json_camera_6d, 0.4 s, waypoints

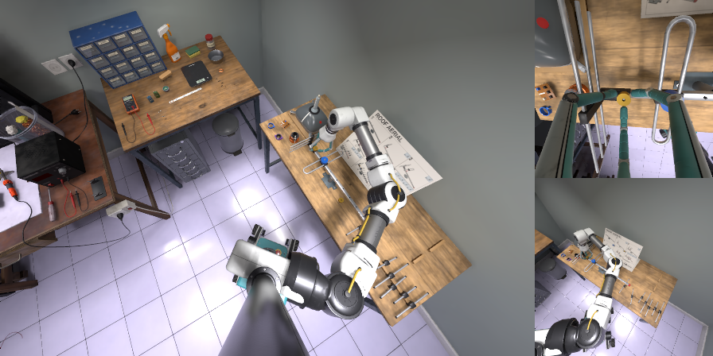R 269 -167 1067, -12 28 95, -4 96 -29, 32, tips 0 -22 200, 20 11 199, -19 11 200. Base. Camera 1035, 0 -36 -93
{"arm": {"position": [0.269, -0.167, 1.067], "rotation": [0.992, 0.073, 0.100, -0.041, 0.956, -0.290], "gripper": 0.032, "thumb": [0.000, -0.022, 0.200], "index": [0.020, 0.011, 0.199], "middle": [-0.019, 0.011, 0.200]}, "base": [0.000, 0.000, 0.000]}

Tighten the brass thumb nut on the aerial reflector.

{"arm": {"position": [0.269, -0.167, 1.067], "rotation": [0.992, 0.073, 0.100, -0.041, 0.956, -0.290], "gripper": 0.007, "thumb": [0.000, 0.005, 0.190], "index": [-0.012, -0.007, 0.187], "middle": [0.013, -0.008, 0.186]}, "base": [0.000, 0.000, 0.000]}
